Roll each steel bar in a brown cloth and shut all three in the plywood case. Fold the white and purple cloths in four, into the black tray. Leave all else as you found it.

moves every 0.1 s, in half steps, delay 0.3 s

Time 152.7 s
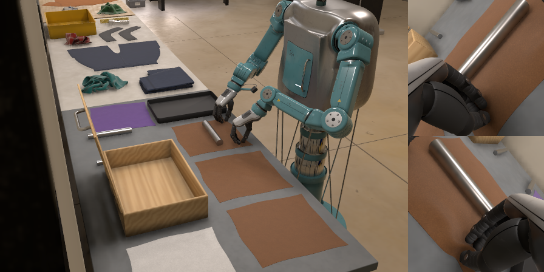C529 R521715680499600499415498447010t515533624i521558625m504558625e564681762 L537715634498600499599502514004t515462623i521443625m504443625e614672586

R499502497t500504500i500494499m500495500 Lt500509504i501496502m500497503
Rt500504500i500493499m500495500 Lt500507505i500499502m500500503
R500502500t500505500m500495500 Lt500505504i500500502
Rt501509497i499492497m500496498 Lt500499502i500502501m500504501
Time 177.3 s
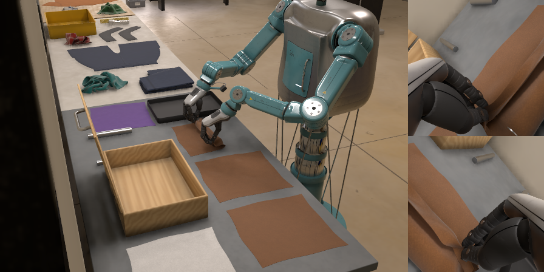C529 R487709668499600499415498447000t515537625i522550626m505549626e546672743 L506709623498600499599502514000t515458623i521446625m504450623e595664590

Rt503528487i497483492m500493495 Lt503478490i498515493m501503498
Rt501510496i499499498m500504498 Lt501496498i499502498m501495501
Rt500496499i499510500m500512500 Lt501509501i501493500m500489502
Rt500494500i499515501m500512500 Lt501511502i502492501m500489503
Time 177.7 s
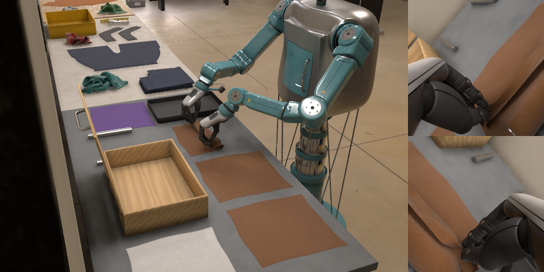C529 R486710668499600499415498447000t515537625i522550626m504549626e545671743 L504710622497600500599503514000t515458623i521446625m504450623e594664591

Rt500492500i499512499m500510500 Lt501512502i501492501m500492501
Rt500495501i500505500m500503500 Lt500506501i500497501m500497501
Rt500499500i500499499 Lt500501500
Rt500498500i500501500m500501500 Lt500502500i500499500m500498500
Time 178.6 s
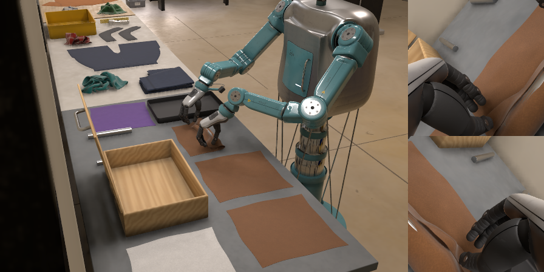C529 R486710668499600499415498447019t515530624i521564625m504564625e545671743 L504710622497600499599503514019t515470624i521437625m504436625e594664591

R493500497 L493498497t500502500i500498500m500498500
R491498496t500496500i500504500m500504500 L491496496t500504500i500496500m500496500
R488494497 L488494497t500502500i500498500m500498500e490490498
R488490497t500496500i500504500m500504500 L488490497t500505500i500495500m500495500
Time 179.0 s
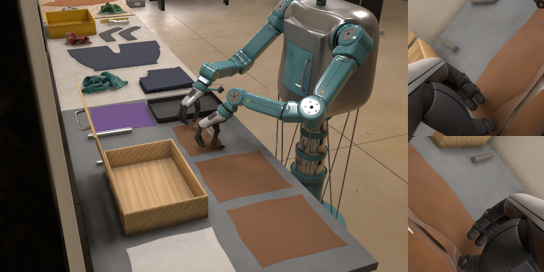C529 R485710667499600499415498447026t515527624i521567625m504567625e544671742 L503710621498600499599503514025t515473624i521433625m504433625e593663591

R489486495 L489486495t500502500i500498500m500498500
R491482496t500495500i500504500m500504500 L491482496t500505500i500496500m500496500
R493480497t500497500i500502500 L493480497t500502500i500498500m500499500
R497480497t500496500i500503500m500504500 L496480498t500505500i500495500m500495500
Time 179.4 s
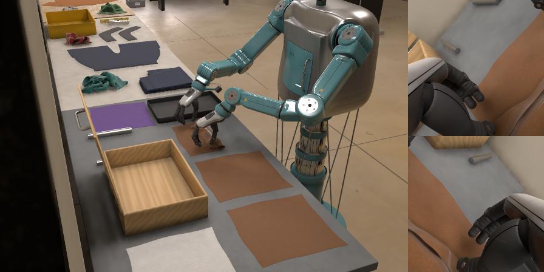C529 R482709666499600499415498447034t515523624i521572625m504572625e543669741 L500709621498600499599503514033t515477624i521429626m504429625e591662591

R501480498m500502500 L498478499t500502500i500498500m500498500
R503476499t501496500i500504500m500503500 L501476498t500505500i500496500m500495500
R503472497 L503472499t501502500i500499500m500499500
R507470499t500496500i500504500m500504500 L505470498t501505500i500495500m500495500
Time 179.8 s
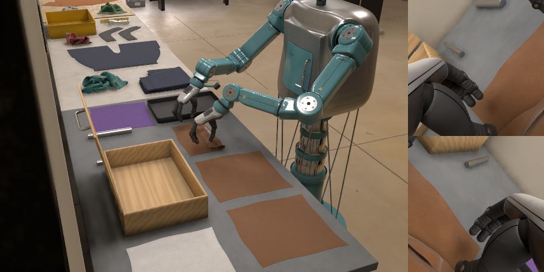C529 R481705666498600499415498447042t515519624i521575625m504576625e542668740 L499705620497600500599503514041t515481624i521425626m504426625e590660591

R510470498 L507472499
R505482498 L504482500t500503500i500497500m500497500
hold
R500500500
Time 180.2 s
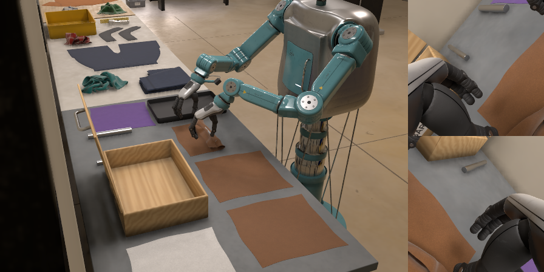C529 R482698665498600499415498447051t515514624i521580625m504580625e540667740 L500698620497600499599503514050t515486624i521420626m504420626e590658589

hold
hold
Lt504498500i500496500m500499500
Lt530482498i501481498m500489501
Lt550459486i503460489m500466500
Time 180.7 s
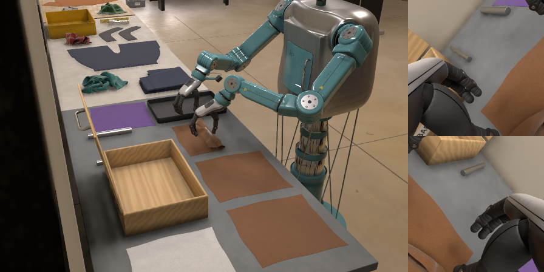C529 R483696665498600499415498447053t515513624i521581625m504581625e540666739 L500697620497600499599503514054t515487624i521419626m504419626e590658589

Lt548439469i504453480m500445489
Lt519431456i504460476m501444477
Lt488444461i503477482m501463477
Lt486471478i502489490
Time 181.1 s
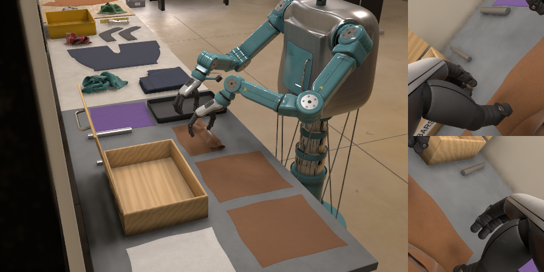C529 R483697665499600499415498447053t515513624i521581625m504581625e540666739 L500697620497600499599503514055t556462619i523389620m504395627e590658589

Lt488488493i501496495m500495494
Lt495496498
R498500506500496500500 L509502504503498503500
R496498516500490500500 L523502512505494509500
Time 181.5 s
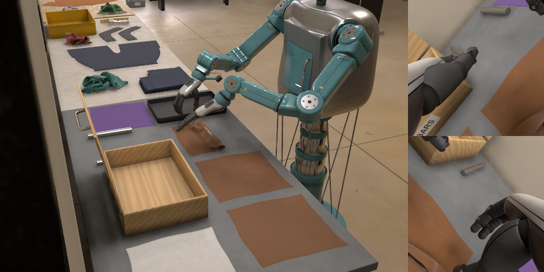C529 R483697665499600499415498447053t515513624i521581625m504581625e540666739 L500697620497600499599503514031t560398575i527357598m505347603e590658589

R494496524500486500500 L533504520505492513500t501500500
R493496527500486500500 L534506527506490516500
R491496527501484498500 L531510528506490516500
R492496525501484498500 L530512532507492514500t499500500
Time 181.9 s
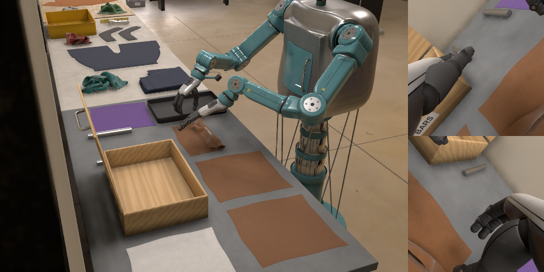C529 R482696668498600499419498442053t515513624i521581625m504581625e540666743 L504697622492600502598508518030t557396574i527357597m505347602e594661588

R492496525500486500500 L527514533507492514500e530526506
R494498526500484500500 L527516535507490514500
R493498527501484498500 L525516534509490515500
R491496527501484498500 L521516537509492515500t497499500
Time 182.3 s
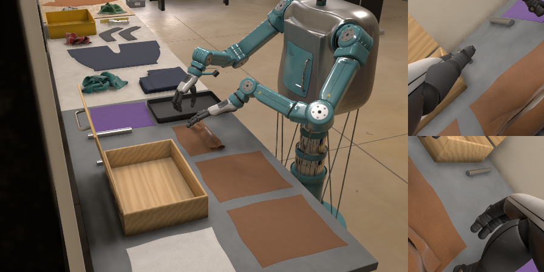C529 R480695673499600499425499434053t515513624i521581625m504581625e539665747 L509699628482598506596516524030t558397574i527357597m504347602e600666588

R492496525500486500500 L521516537506492516500t499499500
R492496525500486500500 L521518539506490516500t501500500
R494498526501484498500 L517520542507492514500t501500500
R491496527501484498500 L514522549506494511500
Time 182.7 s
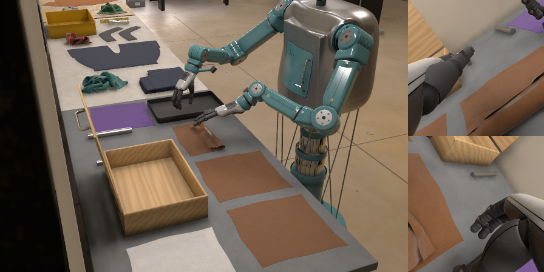C529 R479695679499600499434499425053t515513624i521581625m504581625e537663753 L514702637469594510591527533029t555396574i527357597m504347602e608674593

R493498521500488500500 L511524557504494510500t501500500e509524545
L509528567502494510500e505524554
R499500502 L506530568505494509500e506522559
L505532565505494509500t499500500e506520559
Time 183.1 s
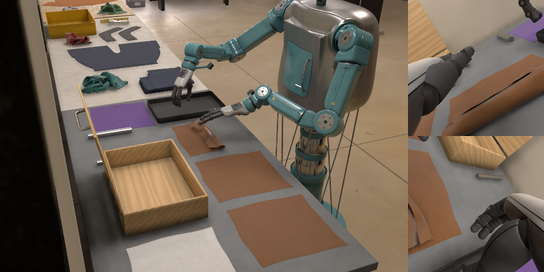C529 R477694684500600500442500419053t515513624i521581625m504581625e537661756 L517706646461591512586532539029t557396574i527357597m504347602e612679599

L504532554504494510500e507516551
L503532540504494510500
L501526522503496508500
L502524510t497499500
